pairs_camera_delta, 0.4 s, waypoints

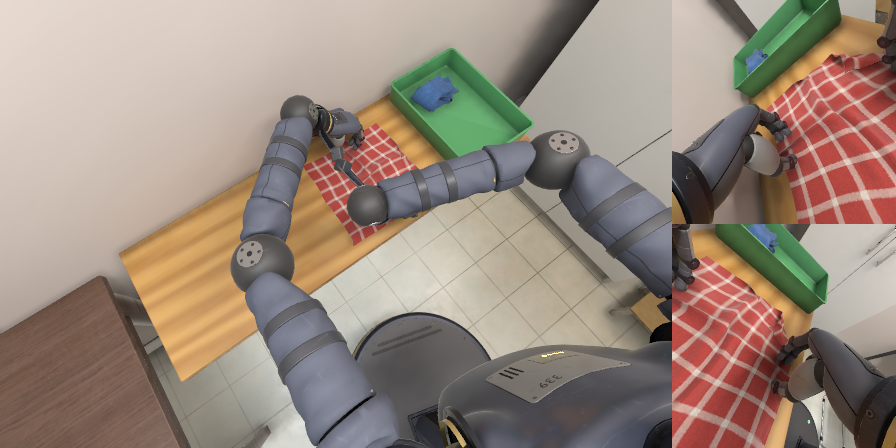R 133 -34 795, 1 34 94, 82 -54 19, 31, tips 15 24 124, 24 70 126, 7 69 125, -10 40 66, -21 39 60. L 25 -190 852, 1 34 94, -82 55 -19, 30, tips 15 -25 125, 24 -71 126, 7 -69 126, -10 -40 65, -21 -39 59. Base. Camera 751, -1 -34 -94

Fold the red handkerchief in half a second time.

R: position x=+0 y=+1 z=+4 rotation rx=-0.4 ry=+0.1 rz=-0.1 grip=-18 thumb thumb_x=+0 thumb_y=+10 thumb_z=+0 index index_x=+0 index_y=-11 index_z=+0 middle middle_x=+0 middle_y=-10 middle_z=+0 ring ring_x=+0 ring_y=+0 ring_z=+0 little little_x=+0 little_y=+0 little_z=-1 | L: position x=-2 y=+2 z=+5 rotation rx=-0.4 ry=-0.2 rz=+0.1 grip=-30 thumb thumb_x=+3 thumb_y=-31 thumb_z=-10 index index_x=-3 index_y=+21 index_z=-5 middle middle_x=-1 middle_y=+19 middle_z=-6 ring ring_x=+0 ring_y=+0 ring_z=-2 little little_x=+0 little_y=+0 little_z=-2
